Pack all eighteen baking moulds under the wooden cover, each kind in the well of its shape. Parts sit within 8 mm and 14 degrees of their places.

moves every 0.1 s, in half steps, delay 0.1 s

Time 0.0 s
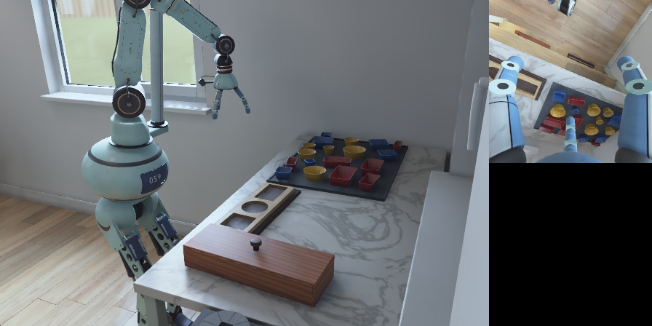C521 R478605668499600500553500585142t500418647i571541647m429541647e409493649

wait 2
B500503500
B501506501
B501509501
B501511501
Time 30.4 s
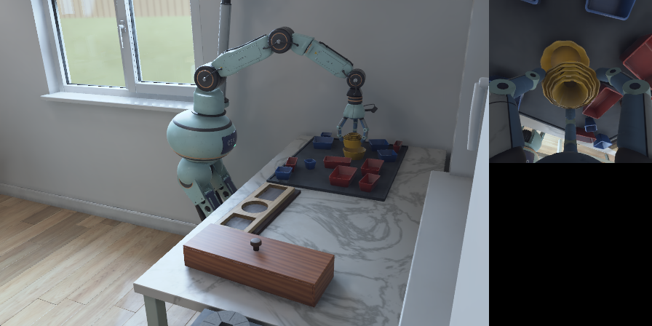C521 R612648698499600500462499408083t500450646i543525647m457525647e538544724

hold
hold
R498498501500500500500
hold
R500498500i485489497m515489497
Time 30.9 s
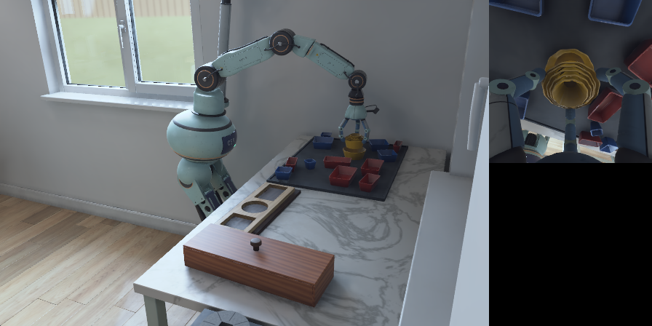C521 R613650700500600500459500409083t500450646i543525647m457525647e540547725

R500500500
R500514500500498500500
R501530502500496500500
R501538502
R500534500
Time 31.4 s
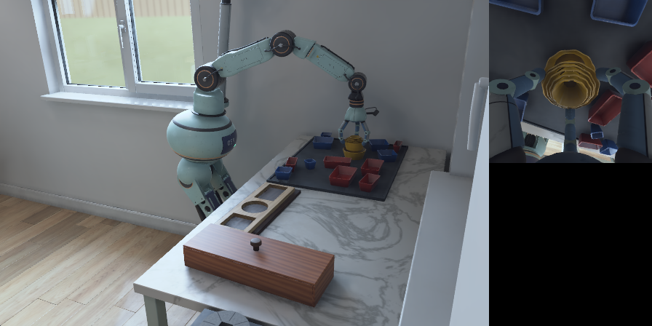C521 R613653700499600500460500408083t500450646i543524647m457524647e541549725

R500522500
hold
hold
hold
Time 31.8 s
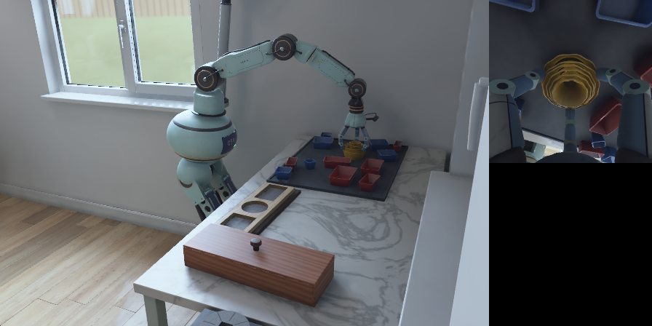C521 R613658700500600500461500408083t500450646i543524647m457524647e542552725

Rt500507499i493495499m508495499
R500496500t500501500i500500501m500500501
R500496500501496502500t500498500i502501500m498501500
R501500502501492502500t500496500i503502500m497502500
R501510502t500490500i508505499m492505499
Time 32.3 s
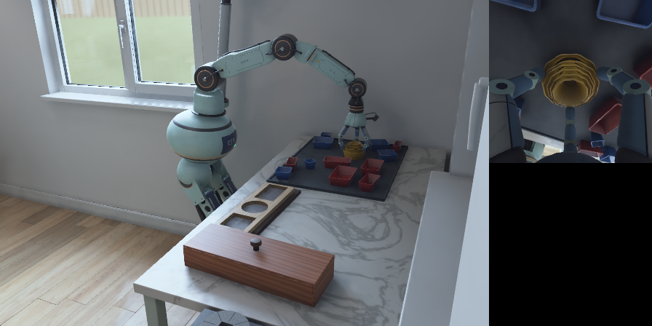C521 R613658700499600500462500407087t500448647i545525647m455525647e542552725

R500516500t500490500i509505500m491505500
R500516500i506504500
R500514500t500498500m497502500
hold
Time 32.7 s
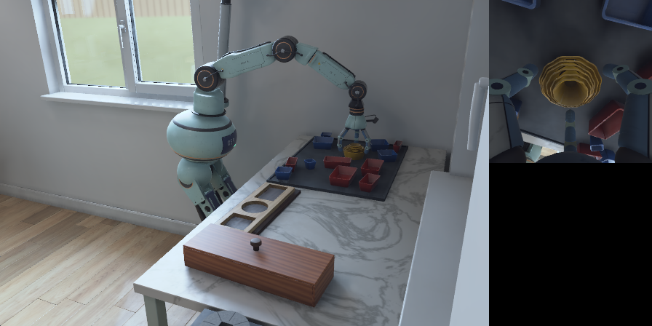C521 R613661700499600500464500407107t500438647i553530647m447530647e542554725

hold
R500500500
hold
Rt500508500i495497500m504498500
R500504500t500514500i490494500m510495500
R502508499497500499500i490494500m510495500
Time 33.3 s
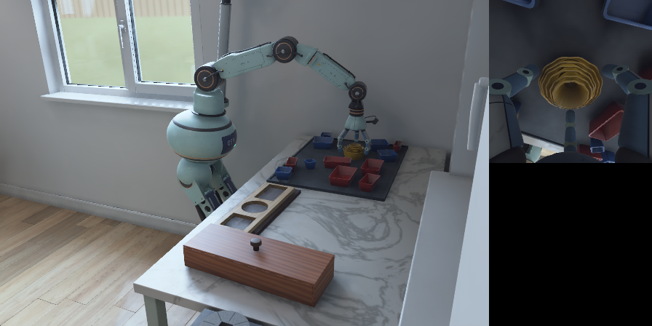C521 R613662700499600500464500407101t500443647i550529647m448530647e543554724

Rt500497500i500499500m499500500
Rt500501500i494496500m505497500
Rt500508500i488493499m513492499
Rt500513499i483491498m517490498
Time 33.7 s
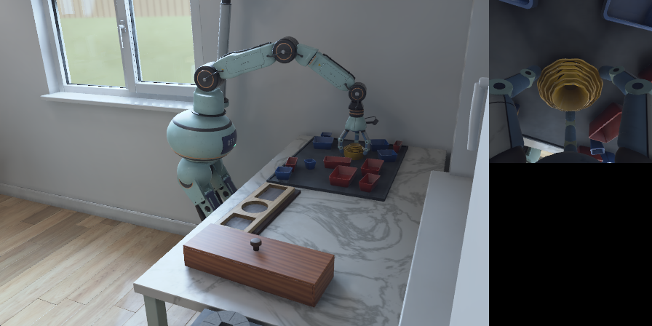C521 R614663700499600499464499407094t500444647i547527647m452527647e543555725

Rt500513499
Rm515491499
R498488501i485491499
R498472501
R500448500
R496430495
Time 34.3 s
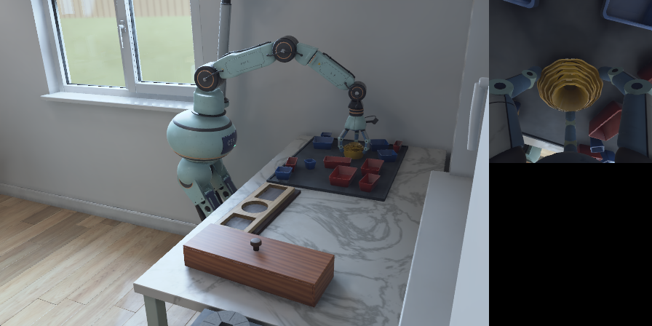C521 R613661700499600499464499407092t500445647i546526647m453527647e542553725

R480434480500506500500
R462452460500514500500
R443470437500522500500
R430484423501526502500
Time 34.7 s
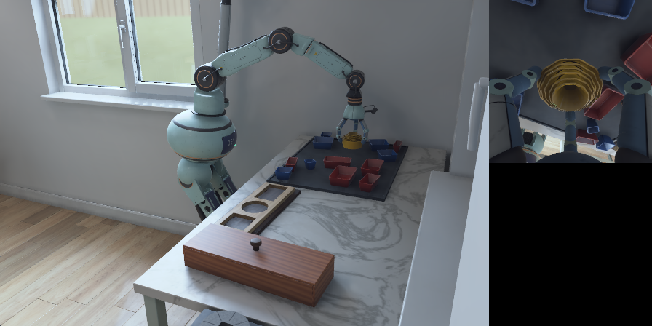C521 R610648696500600499459499409092t500445647i546526647m453527647e538543724

R425496416501528502500m515489498
R425500416500530500500
R423502417500530500500
R423502417500528500500
